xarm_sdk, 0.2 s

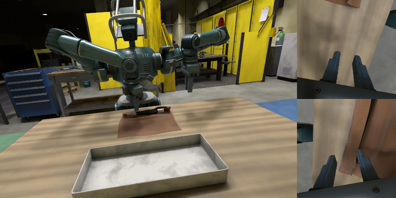R 340 -50 913, -22 -3 -97, 91 35 -22, 39. L 367 217 971, -7 0 -100, -99 10 7, 25. Base. Camera 1004 -79 1172, -93 14 -33, 18 98 -9
right.set_servo_cartesian([340.3, -49.6, 913.3, -167.3, -2.7, 110.3])
right.set_gripper_position(300)
left.set_servo_cartesian([367.5, 217.5, 971.4, 175.8, -0.2, -95.8])
left.set_gripper_position(190)
base.move(0.0, 0.0, 0.0)

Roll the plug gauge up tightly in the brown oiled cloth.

right.set_servo_cartesian([333.1, -24.7, 913.5, -172.5, -2.0, 118.0])
left.set_servo_cartesian([364.5, 236.5, 982.5, 179.8, 0.2, -95.8])
base.move(0.0, 0.1, 0.0)
